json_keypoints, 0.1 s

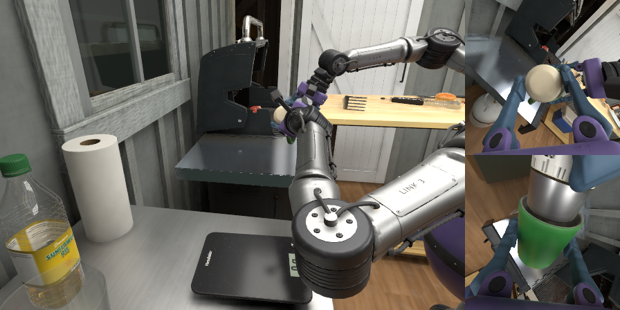R 560 188 181, 31 41 -86, 89 20 42, 77. L 522 270 223, 89 -44 -14, -15 -57 81, 60. Camera -59 832 436, 77 -51 -39, -56 -83 -2
{"right": {"points": [522.4, 139.1, 284.3, 516.9, 178.2, 161.1, 602.6, 197.7, 201.4]}, "left": {"points": [415.8, 323.0, 239.5, 516.2, 247.6, 255.2, 528.4, 292.9, 190.2]}}

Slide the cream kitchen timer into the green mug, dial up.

{"right": {"points": [522.0, 138.9, 285.1, 520.8, 179.0, 163.9, 597.9, 196.5, 200.2]}, "left": {"points": [415.5, 323.2, 239.8, 516.4, 250.3, 251.8, 527.3, 290.2, 194.4]}}
